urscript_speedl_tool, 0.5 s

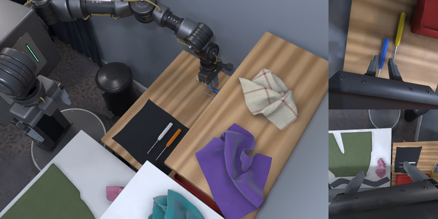R -313 635 313, 0 100 0, 45 0 90, 110. L 190 1009 646, 24 95 -19, -63 0 -78, 28. Base. Camera 1842, -2 88 47, 100 3 0

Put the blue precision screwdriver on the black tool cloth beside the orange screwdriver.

speedl(in_tool([0.000, 0.000, 0.000, 0.00, 0.00, 0.00]), a=5) # right
rq_move(0) # right
speedl(in_tool([0.001, 0.000, 0.030, 0.00, 0.00, 0.00]), a=5) # left
rq_move(190) # left
set_base([0.000, 0.000, 0.000])
